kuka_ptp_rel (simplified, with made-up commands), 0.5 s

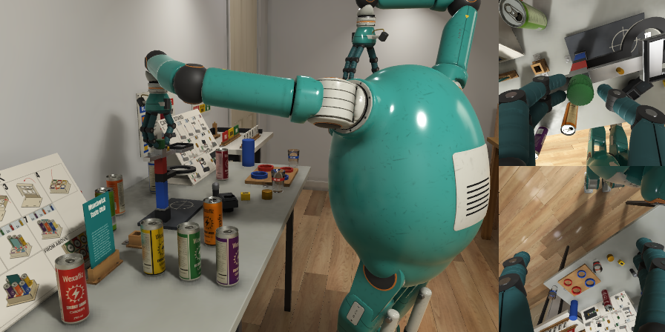R joints 6 146 44 115 -26 88 141, 243 -183 461, 0 0 -100, 0 100 0, 126, tips 0 -75 146, 12 74 147, -12 74 147. L joints 88 67 -66 65 -88 99 -56, 551 397 267, -1 3 -100, 28 -96 -3, 38, tips 0 28 145, 12 -27 146, -12 -27 146. Torso joints 484. Base. Camera -602 1010 523, 74 -62 -25, -64 -77 0

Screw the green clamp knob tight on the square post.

R: PTP_REL {A1 -0.14, A2 0.03, A3 -0.03, A4 0.01, A5 -0.01, A6 -0.08, A7 -0.06}
L: PTP_REL {A1 0.91, A2 -0.04, A3 -1.88, A4 -1.08, A5 1.25, A6 -0.53, A7 62.26}
L: GRIP(38.0)
